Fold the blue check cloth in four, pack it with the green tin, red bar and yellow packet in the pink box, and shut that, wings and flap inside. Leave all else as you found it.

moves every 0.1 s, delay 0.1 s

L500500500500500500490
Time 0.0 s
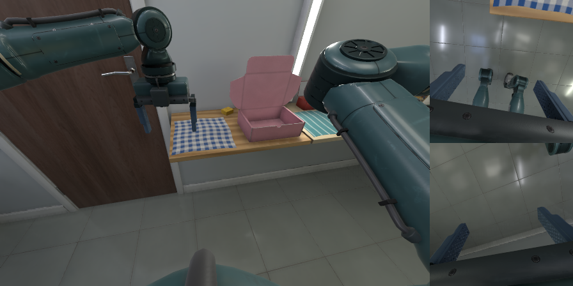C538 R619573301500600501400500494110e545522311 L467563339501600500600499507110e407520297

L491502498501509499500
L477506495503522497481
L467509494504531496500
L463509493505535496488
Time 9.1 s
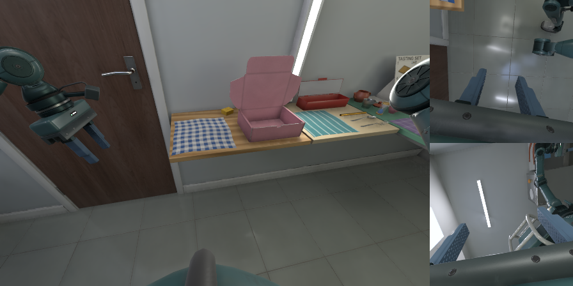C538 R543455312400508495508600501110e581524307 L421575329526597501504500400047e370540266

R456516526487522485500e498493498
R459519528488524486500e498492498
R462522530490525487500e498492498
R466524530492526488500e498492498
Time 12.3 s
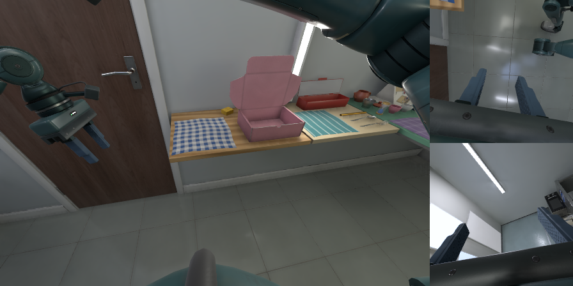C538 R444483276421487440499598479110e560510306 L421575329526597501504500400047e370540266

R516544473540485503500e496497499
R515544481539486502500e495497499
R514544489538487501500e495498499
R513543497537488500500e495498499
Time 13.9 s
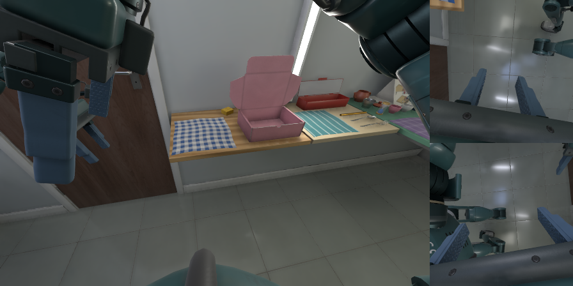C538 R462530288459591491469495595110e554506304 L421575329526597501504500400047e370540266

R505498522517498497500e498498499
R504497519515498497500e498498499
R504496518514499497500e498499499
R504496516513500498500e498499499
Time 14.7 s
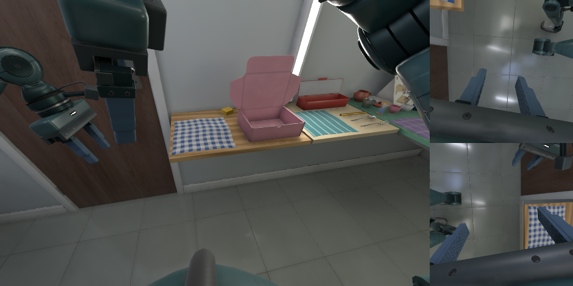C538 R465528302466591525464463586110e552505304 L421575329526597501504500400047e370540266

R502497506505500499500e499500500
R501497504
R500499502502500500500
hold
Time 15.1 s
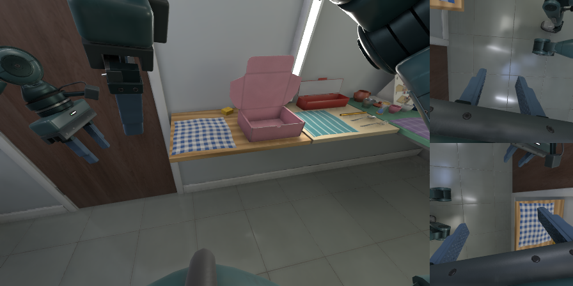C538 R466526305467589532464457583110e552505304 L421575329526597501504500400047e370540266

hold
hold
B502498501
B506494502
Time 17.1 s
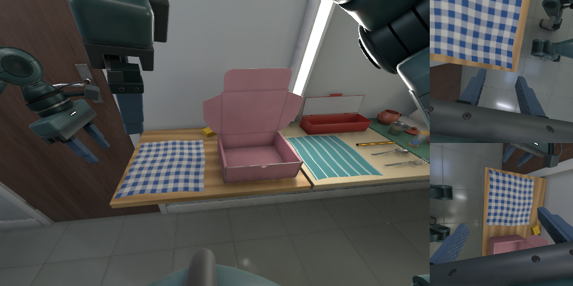C538 R466526305467589533464456582110e551505301 L421575329526597501504500400047e368540264

B536468509
B533470509
B529473508
B526477506
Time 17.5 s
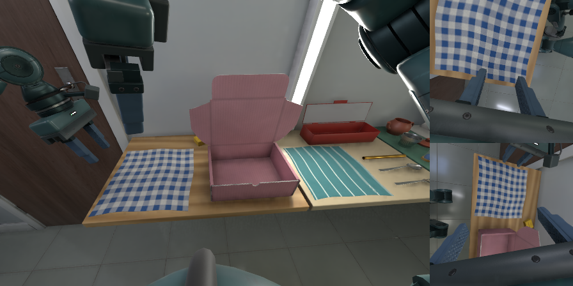C538 R466526305467589533464456582110e551505301 L421575329526597501504500400047e369540265

B522481505
B517485504
B512488504
B508492502
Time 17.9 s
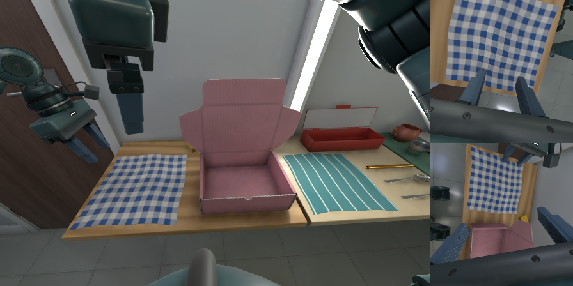C538 R466526305467589533464456582110e552505303 L421575329526597501504500400047e370540266

hold
hold
hold
hold
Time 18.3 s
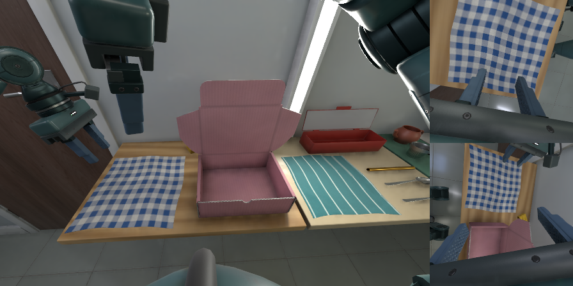C538 R466526305467588533464456582110e552505304 L421575329526597501504500400047e370540266

hold
hold
hold
R497515506497503499492 L499508501500500500521
R494531513493505499481 L498517501
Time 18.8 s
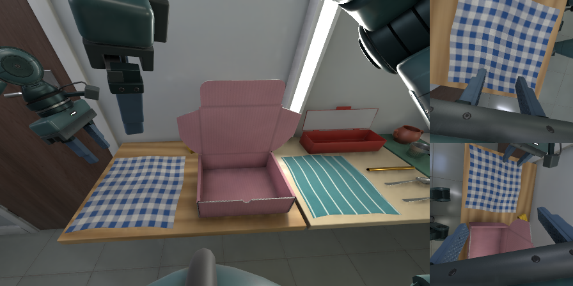C538 R466526305467589533464456582109e552505303 L421575329526597501504500400047e370540266

R490545520490507498500 L497522502
R489552522489509498484 L498521502500500500490
R488555523488510498500 L498520501500499500500
R488556523488510497484 L498519501
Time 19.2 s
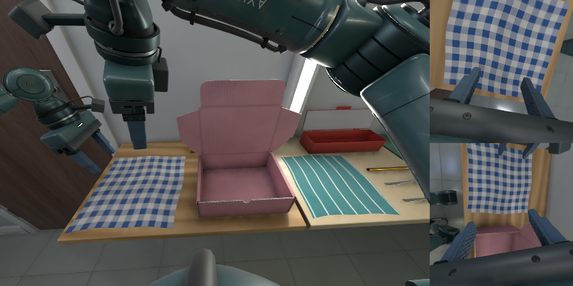C538 R461549315474594521475473593079e548517310 L420585329526597501505500400056e369544265

R489555523489509497500 L499512501
R489555523490509496485
R489555524490509496500 L500500500
R489553522490508496490
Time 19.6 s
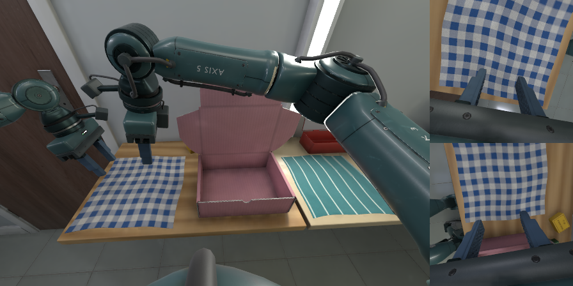C538 R457570324481598510485487598055e543527312 L419588330526597501505500400048e369545265

R490546519491507496500
R493535515494506497500
R496519508497503499500
R499507503499501500500
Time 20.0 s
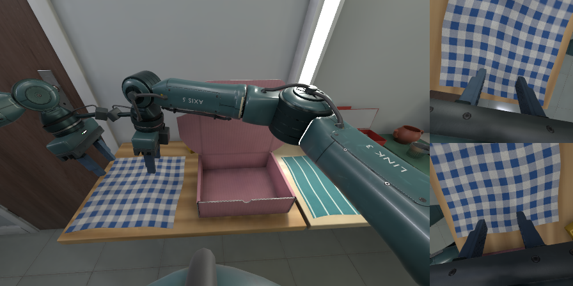C538 R453588331486599500495500600048e534538313 L419588330526597501505500400048e369545265

hold
R500499500
R500501500 L500502500
R500513500 L501513500
R501526500 L502526501
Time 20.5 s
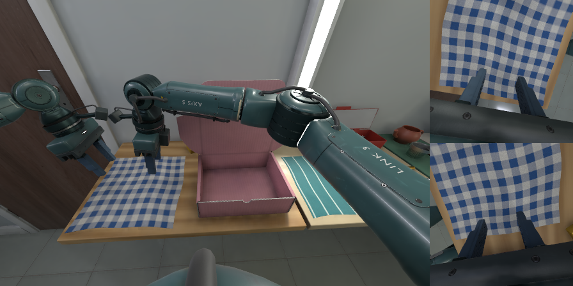C538 R453589331486599499495500600048e533539313 L419588330526597501505500400048e369545265

R502534500 L502535501
R502536499 L502537501
R501532499 L501532501e500506500
R500525499 L501525500
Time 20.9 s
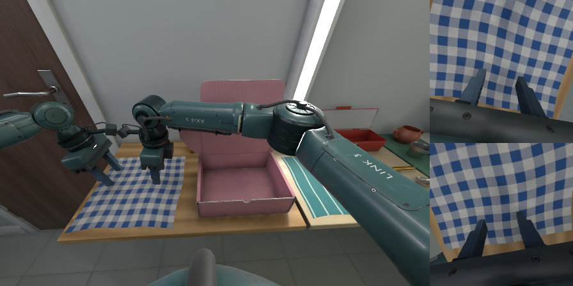C538 R454602331486599499495500600048e534546313 L420601330526597501505500400048e369549265

R500514500 L500513500
R500505500 L500505500
hold
hold
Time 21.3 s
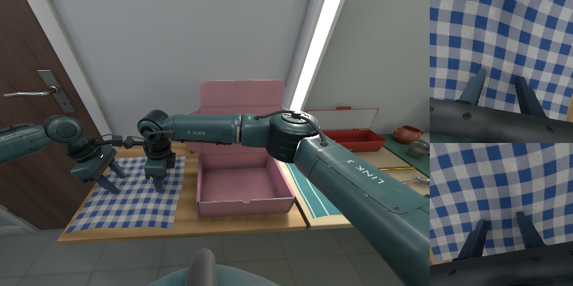C538 R454609331486599499495500600048e534550313 L420608330526597501505500400048e369550265

hold
R500501500 L500501500
R499502500 L501503500
R499504500 L501504500
R499504500 L501503500
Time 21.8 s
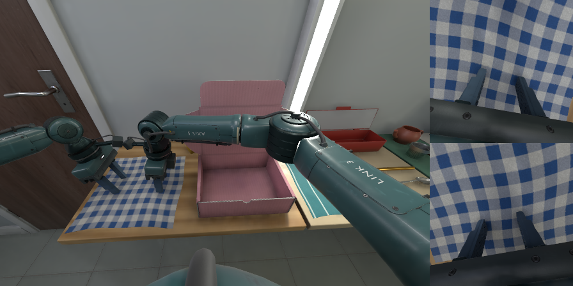C538 R453610331486599499495500600048e534550313 L420609330526597501505500400048e369551265

R500504500 L501503500
R500504500 L501504500
L501505500
R500504500500500499490 L501505500499501499490
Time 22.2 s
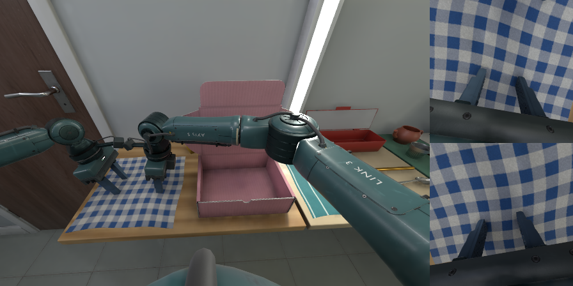C538 R453610332486599500495500600048e534551313 L421610331525597502505500400048e369551266

R500504500500500500490 L500504500499501499490
R500504501500500500490 L500504499500500500490
R500504501500500500490 L500504499500500500490
R500504501500500500490 L500504499499500500490
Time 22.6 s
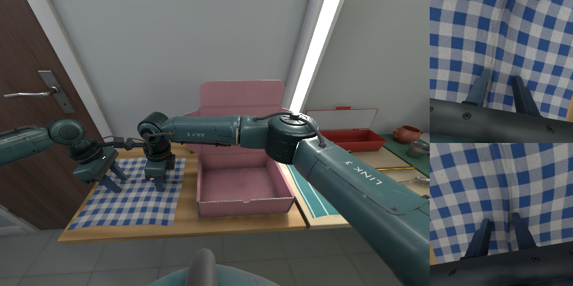C538 R453610331486599499495500600028e534551313 L421610330526597502504501400029e369551265

R500504501500500500490 L499504500499500500490
R500504501500500500490 L499504500500500500490
R500504501500500499491 L499504500500500500490
R501504501500500499493 L499504500499500500491
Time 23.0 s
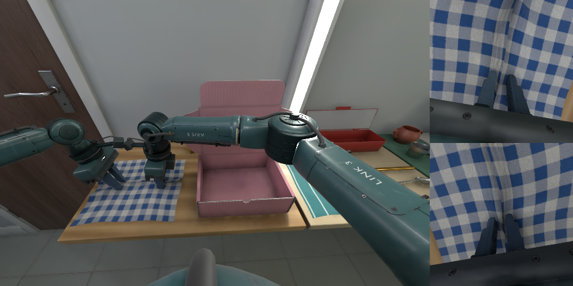C538 R453610331486599499495500600010e533551313 L421610331526596502504501400009e369551265

R501504501500500500495 L499504500499500500495
hold
L500504499
hold
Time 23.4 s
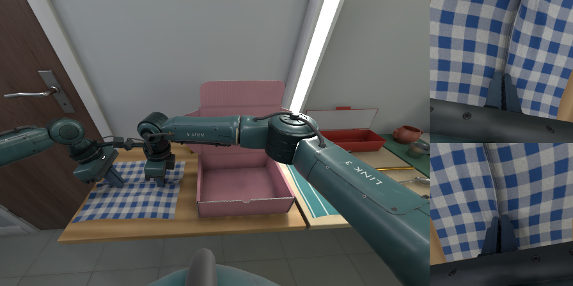C538 R453610331486599499495500600003e534551313 L421610331526596501504500400003e369551266

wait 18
L500505499
hold
L500504499
hold
hold
hold
hold
hold
hold
hold
hold
hold
hold
L500505499
hold
R500505501 L500504499
hold
R501504501
hold
hold
hold
R500488501 L500488499
R500471501 L499471499
R500456501 L499456500500499500500
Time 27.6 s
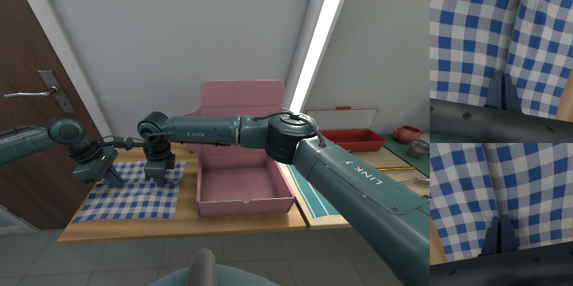C538 R453608331486599499495500600003e534550313 L421608330526597501504500400003e370551265

R500451501500501500500 L499452499
R499450501 L499451500
R499450500 L499450500500500501500
R499455499 L500455498
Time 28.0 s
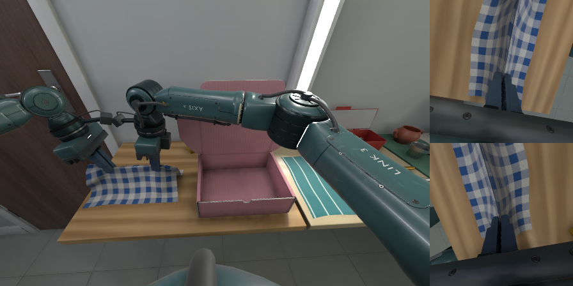C538 R453586332486599500496500600003e533537312 L420586330526597501505500400003e370544266

R499463498500502500500 L501462497499498500500e503486504
R498474498499510501500 L502474497496489498500e501488500
R498484497498520503500 L503485497494479497500
R498491497498525505500 L503492496493474497500
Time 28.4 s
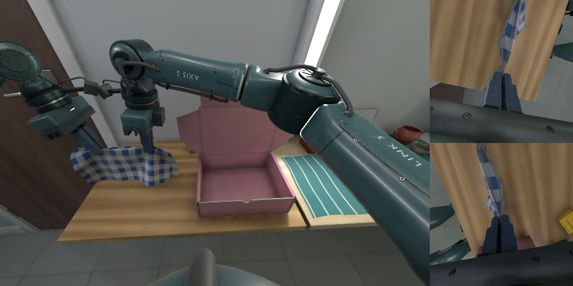C538 R453572331485599500502500600003e532531311 L421572329527596501512498401003e370540267

R498494496498527505500 L504493495492473497500
R498496495498527505500 L504495495492473497500
R497497495498527505500 L504497495493473496500
R497497495498527505500 L505497495493472496500
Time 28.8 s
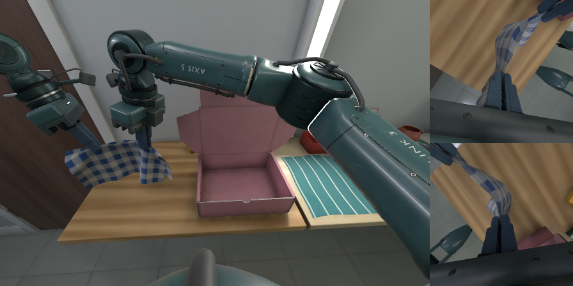C538 R452569329479598504539505592003e536529311 L422569327531595501548486413003e370539265

R496497496499526505500 L506497495493473496500
R496497496500526506500 L507497496494473493500
R496497496500527506500 L507497496495474491500
R496497497501527506500 L507497497496474490500e494500484
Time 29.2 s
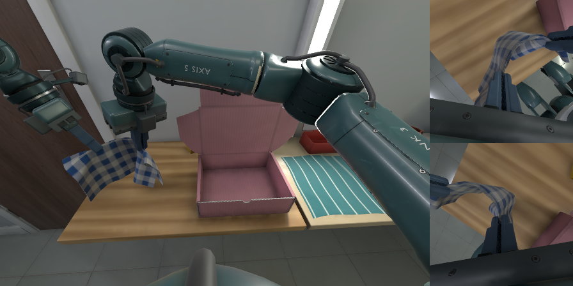C538 R450568327474596512571510570003e538527311 L425567325537593506576474441003e368540261

R495497497501527506500 L508497498497473490500
R495497497501526506500 L508498498497473490500
R495497497502526506500 L507498498496474490500
R496497497502527506500 L507497498496474489500
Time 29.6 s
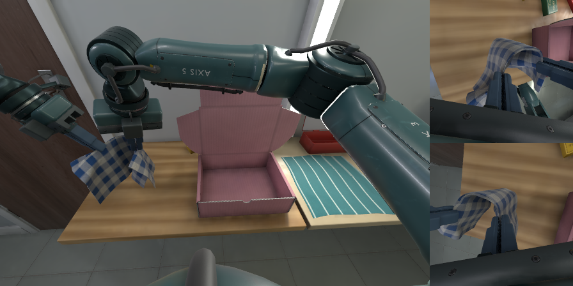C538 R448566326473593525592518534003e538522310 L429566324546587519588457480003e365541253

R496498497501525506500 L507497498497475490500
R498499498501516504500 L504499499498484494500
hold
hold
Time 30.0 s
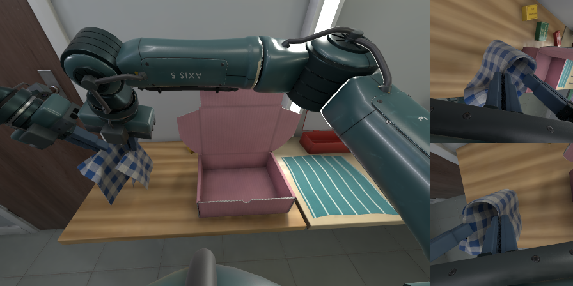C538 R447565325475590535597524506003e536519308 L431565323549582529585447507003e364542249

hold
hold
hold
hold
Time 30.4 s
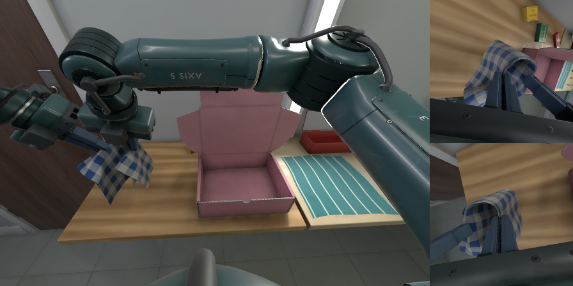C538 R447565325475590535597524506003e536519308 L431565323549582529585447507003e364542248

hold
hold
hold
hold
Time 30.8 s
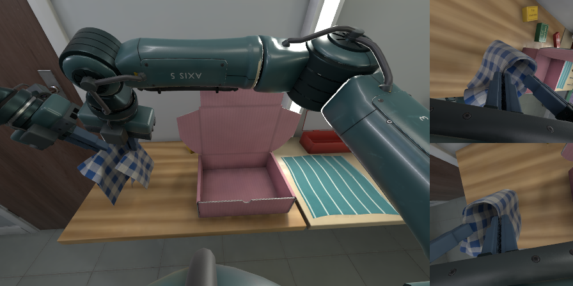C538 R447565325475590535597524507003e536519308 L431565323549582529585447507003e364542249

hold
hold
hold
hold
